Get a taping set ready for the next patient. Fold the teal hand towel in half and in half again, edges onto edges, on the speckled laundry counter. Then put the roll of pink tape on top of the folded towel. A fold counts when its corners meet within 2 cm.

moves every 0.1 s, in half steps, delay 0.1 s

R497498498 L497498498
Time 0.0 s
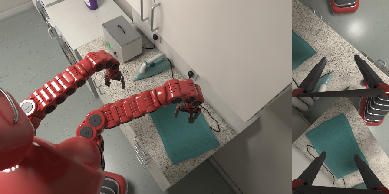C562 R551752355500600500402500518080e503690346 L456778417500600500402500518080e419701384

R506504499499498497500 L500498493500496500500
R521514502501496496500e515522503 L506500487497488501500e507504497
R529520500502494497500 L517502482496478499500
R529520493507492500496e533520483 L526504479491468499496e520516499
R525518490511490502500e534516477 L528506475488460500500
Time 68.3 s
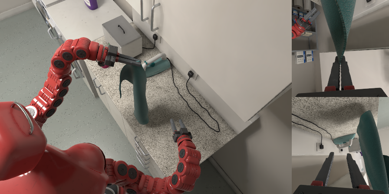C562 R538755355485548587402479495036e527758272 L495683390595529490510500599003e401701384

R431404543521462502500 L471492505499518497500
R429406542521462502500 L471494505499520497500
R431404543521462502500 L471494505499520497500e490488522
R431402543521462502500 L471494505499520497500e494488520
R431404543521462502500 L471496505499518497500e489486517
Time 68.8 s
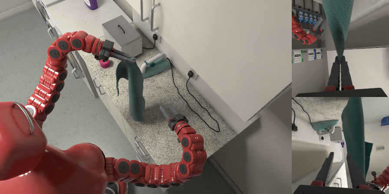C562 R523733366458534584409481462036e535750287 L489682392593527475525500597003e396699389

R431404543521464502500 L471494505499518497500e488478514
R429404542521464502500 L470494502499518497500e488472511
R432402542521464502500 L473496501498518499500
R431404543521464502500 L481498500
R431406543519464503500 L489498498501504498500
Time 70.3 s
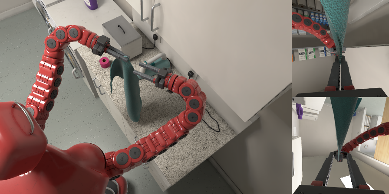C562 R491688388413509548451500413036e535720328 L482681394589524461540500592003e393695393

hold
L495498497
hold
hold
L495498497
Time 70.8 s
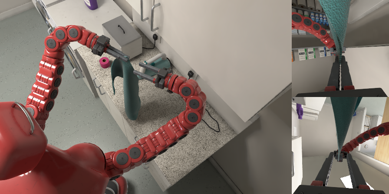C562 R491688388413509549451500413036e535720328 L482681394589524461540500592003e393695393

hold
hold
hold
hold
hold
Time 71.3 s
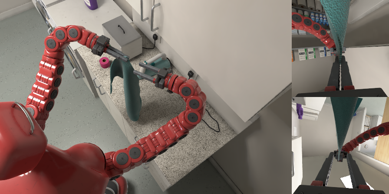C562 R491688388413509549451500413036e535720328 L482681394589524461540500592003e393695393

hold
hold
hold
hold
hold
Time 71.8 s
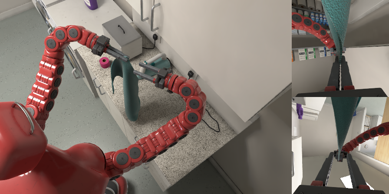C562 R491688388413509549451500413036e535720328 L482681394589524461540500592003e393695393

hold
hold
hold
hold
hold
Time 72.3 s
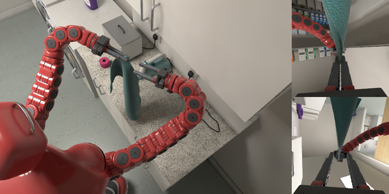C562 R491688388413509549451500413036e535720328 L482681394589524461540500592003e393695393

hold
hold
hold
hold
hold
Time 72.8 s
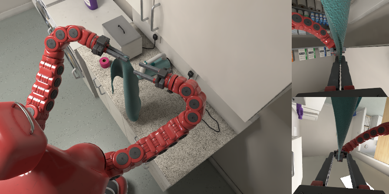C562 R491688388413509549451500413036e535720328 L482681394589524461540500592003e393695393

hold
hold
hold
hold
hold
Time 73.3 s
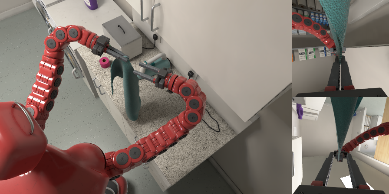C562 R491688388413509549451500413036e535720328 L482681394589524461540500592003e393695393

hold
hold
hold
hold
hold
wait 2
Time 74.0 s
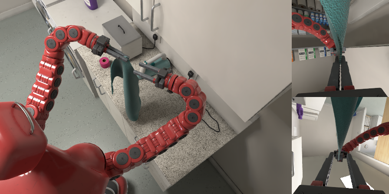C562 R491688388413509549451500413036e535720328 L482681394589524461540500592003e393695393

hold
hold
hold
hold
hold
hold
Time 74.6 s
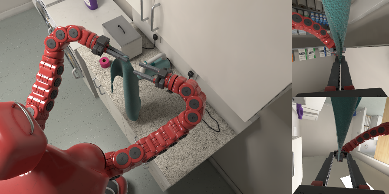C562 R491688388413509549451500413036e535720328 L482681394589524461540500592003e393695393

hold
R479498510
R460500521
R447502530
R447502530
R456502524
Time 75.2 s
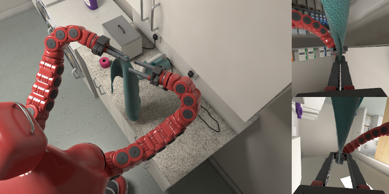C562 R484688392413509549451501413036e532721332 L481681394589524461540500592003e393695393

R465500517
R477498509
hold
hold
R497498498500500500464
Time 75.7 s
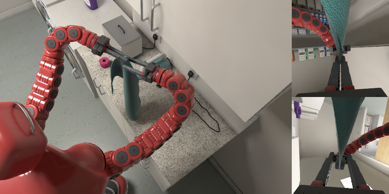C562 R479688395413509549451500413036e529723337 L482681394589524461540500592003e393695393

hold
hold
hold
hold
hold
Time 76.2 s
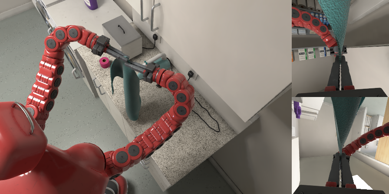C562 R479689395413509548451500413003e528723337 L482681394589524461540499592003e393695393

hold
hold
hold
hold
hold
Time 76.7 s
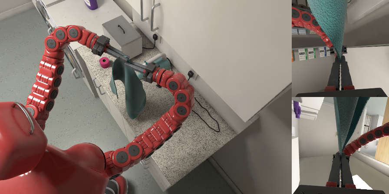C562 R479689395413509548452500412003e529723337 L482681394589524461540499591003e393695393

hold
hold
hold
hold
hold
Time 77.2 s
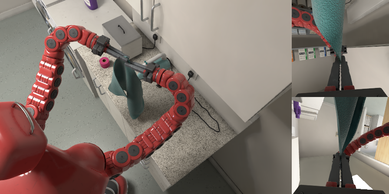C562 R479689395413509548452500412003e529723337 L482681394589524461540499591003e393695393

hold
hold
hold
hold
hold
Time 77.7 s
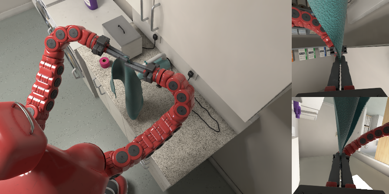C562 R479689395413509548452500412003e529723337 L482681394589524461540499591003e393695393

hold
hold
hold
hold
hold
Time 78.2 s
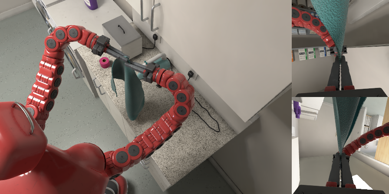C562 R479689395413509548452500412003e529723337 L482681394589524461540499591003e393695393

hold
hold
hold
hold
hold
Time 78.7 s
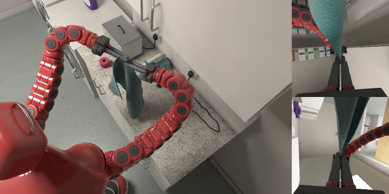C562 R479689395413509548452500412003e529723337 L482681394589524461540499591003e393695393

hold
hold
hold
hold
hold
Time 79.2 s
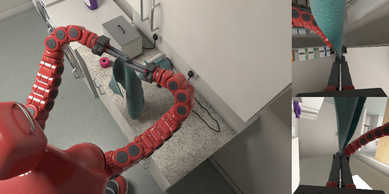C562 R479689395413509548452500412003e529723337 L482681394589524461540499591003e393695393

hold
hold
hold
hold
hold
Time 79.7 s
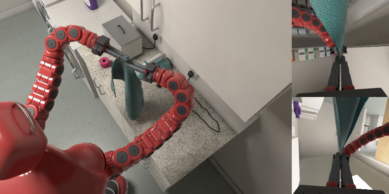C562 R479689395413509548452500412003e529723337 L482681394589524461540499591003e393695393

hold
hold
hold
hold
hold
